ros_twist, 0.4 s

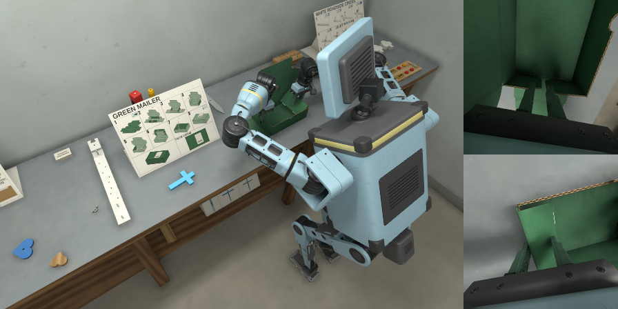R 524 -106 59, 6 13 -99, -1 99 13, 40. L 532 116 74, 3 0 -100, -100 10 -3, 23. Base. Camera -228 816 1053, 51 -35 -78, -57 -82 0

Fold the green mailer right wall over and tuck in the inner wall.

right_twist: {linear: {x: 0.004, y: -0.012, z: -0.043}, angular: {x: -0.40, y: -0.38, z: -0.01}}
right_gripper: {position: 0.030}
left_twist: {linear: {x: 0.000, y: 0.000, z: 0.000}, angular: {x: 0.00, y: 0.00, z: 0.00}}
left_gripper: {position: 0.026}
cmd_vel: {linear: {x: 0.000, y: 0.000}, angular: {z: 0.000}}
